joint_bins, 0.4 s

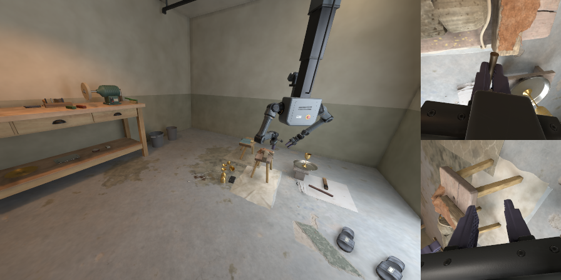R joints 52 63 -111 94 -9 13 -61, 367 -252 395, 19 64 -75, -4 -75 -66, 40. L joints -14 24 -45 119 -25 -76 117, 225 37 423, 16 -19 -97, 65 -72 25, 9. Torso joints 122. Base. Camera -1364 1027 1156, 93 -9 -36, -9 -100 3

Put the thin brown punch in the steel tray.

128 128 128 128 128 128 128 109 128 128 128 128 128 128 128 1 128 159 117 95
